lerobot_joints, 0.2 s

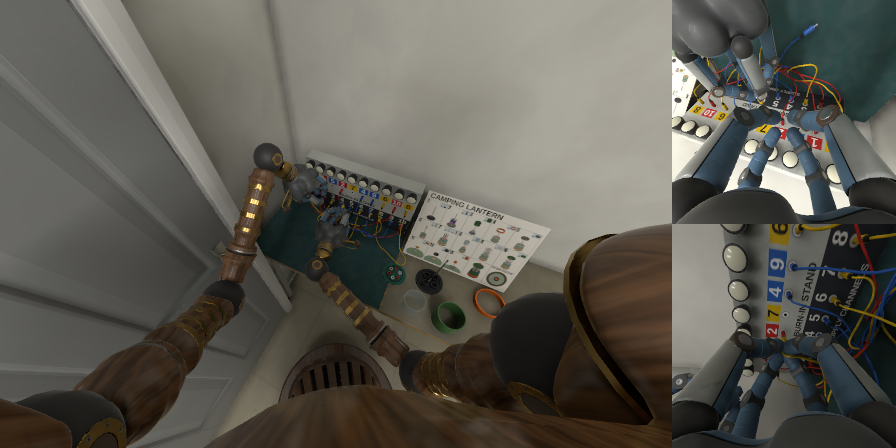R joints -30 -4 -4 99 -84 -62 -58, 681 -140 169, 88 -48 -6, 25 57 -78, 1, tips 0 -12 175, 10 0 174, 1 8 173, -9 1 174. L joints 8 31 -31 100 38 -99 -40, 713 -55 249, 18 -48 -86, -15 85 -51, 20, tips 0 20 179, 19 0 179, 0 -20 179, -19 0 179. Torso joints 470. Base. Head -10 54. Camera 107 -13 905, 57 -11 -81, -18 -98 0
{"right_j1.pos": -29.9, "right_j2.pos": -4.4, "right_j3.pos": -3.7, "right_j4.pos": 98.6, "right_j5.pos": -84.5, "right_j6.pos": -62.3, "right_j7.pos": -58.1, "right_grip.pos": 0, "right_thumb_x.pos": 0.0, "right_thumb_y.pos": -12.1, "right_thumb_z.pos": 174.8, "right_index_x.pos": 10.5, "right_index_y.pos": 0.3, "right_index_z.pos": 174.0, "right_middle_x.pos": 0.5, "right_middle_y.pos": 8.0, "right_middle_z.pos": 173.1, "right_ring_x.pos": -8.9, "right_ring_y.pos": 0.6, "right_ring_z.pos": 173.6, "left_j1.pos": 7.8, "left_j2.pos": 31.4, "left_j3.pos": -31.2, "left_j4.pos": 99.7, "left_j5.pos": 38.1, "left_j6.pos": -99.5, "left_j7.pos": -40.1, "left_grip.pos": 10, "left_thumb_x.pos": 0.0, "left_thumb_y.pos": 20.0, "left_thumb_z.pos": 178.5, "left_index_x.pos": 19.4, "left_index_y.pos": 0.0, "left_index_z.pos": 179.3, "left_middle_x.pos": 0.1, "left_middle_y.pos": -19.8, "left_middle_z.pos": 178.8, "left_ring_x.pos": -19.1, "left_ring_y.pos": -0.4, "left_ring_z.pos": 179.0, "t1.pos": 470.3, "forward.pos": 0.0, "left.pos": 0.0, "turn_left.pos": 0.0, "pan.pos": -10.5, "tilt.pos": 54.3}

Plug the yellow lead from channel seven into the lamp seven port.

{"right_j1.pos": -29.1, "right_j2.pos": -0.3, "right_j3.pos": -3.2, "right_j4.pos": 92.5, "right_j5.pos": -87.9, "right_j6.pos": -65.7, "right_j7.pos": -50.3, "right_grip.pos": 0, "right_thumb_x.pos": 0.0, "right_thumb_y.pos": 0.7, "right_thumb_z.pos": 166.6, "right_index_x.pos": -10.3, "right_index_y.pos": 0.0, "right_index_z.pos": 159.8, "right_middle_x.pos": 0.4, "right_middle_y.pos": -10.7, "right_middle_z.pos": 160.0, "right_ring_x.pos": 10.6, "right_ring_y.pos": 0.3, "right_ring_z.pos": 160.3, "left_j1.pos": 7.7, "left_j2.pos": 31.6, "left_j3.pos": -31.9, "left_j4.pos": 100.8, "left_j5.pos": 35.9, "left_j6.pos": -100.3, "left_j7.pos": -38.8, "left_grip.pos": 10, "left_thumb_x.pos": 0.0, "left_thumb_y.pos": 20.0, "left_thumb_z.pos": 179.0, "left_index_x.pos": 19.9, "left_index_y.pos": -0.1, "left_index_z.pos": 179.1, "left_middle_x.pos": 0.1, "left_middle_y.pos": -19.6, "left_middle_z.pos": 178.8, "left_ring_x.pos": -19.0, "left_ring_y.pos": -0.4, "left_ring_z.pos": 179.0, "t1.pos": 470.3, "forward.pos": 0.2, "left.pos": -0.1, "turn_left.pos": 0.0, "pan.pos": -10.4, "tilt.pos": 54.2}
